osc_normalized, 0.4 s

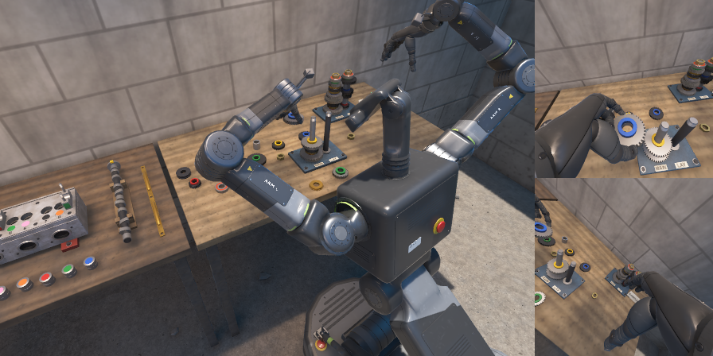R 369 -345 381, 0 0 -100, 100 0 0, 96, tips 15 -12 123, 21 106 124, 4 106 125, -13 107 122, -28 104 102. L 516 -11 236, 1 -49 -87, -100 -3 1, 41, tips 15 -9 124, 16 -85 126, 6 -45 62, -10 -43 56, -22 -42 51. Base. Camera -253 606 842, 62 -40 -67, -58 -81 -5

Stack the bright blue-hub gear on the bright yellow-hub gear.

[0.000, -0.003, -0.001, 0.000, 0.000, 0.000, -1.00, 0.000, 0.000, 0.000, 0.000, 0.000, 0.000, 0.000, 0.000, 0.000, 0.000, 0.000, 0.000, 0.000, 0.000, 0.000, -0.018, -0.453, -0.052, -0.001, -0.003, -0.255, 0.46, 0.007, 0.000, -0.001, 0.000, 0.000, 0.000, 0.000, 0.000, 0.000, 0.000, 0.000, 0.000, 0.000, 0.000, 0.000, 0.000, 0.000, 0.000]
